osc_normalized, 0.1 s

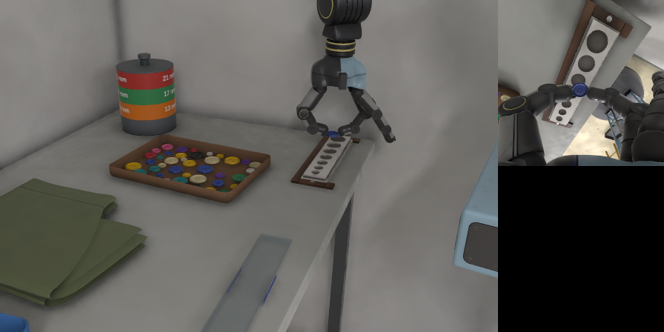R 508 -202 55, 1 -2 -100, -86 -51 0, 20, tips 0 -24 158, 30 115 164, 0 19 160, -30 115 164. Base. Camera 108 836 479, 46 -78 -42, -86 -51 0

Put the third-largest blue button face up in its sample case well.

[0.003, -0.002, -0.006, 0.000, 0.000, 0.000, 0.77, 0.000, 0.000, 0.000, 0.000, 0.000, 0.000, 0.000, 0.000, 0.000, 0.000, 0.000, 0.000, 0.000, 0.000, 0.000]
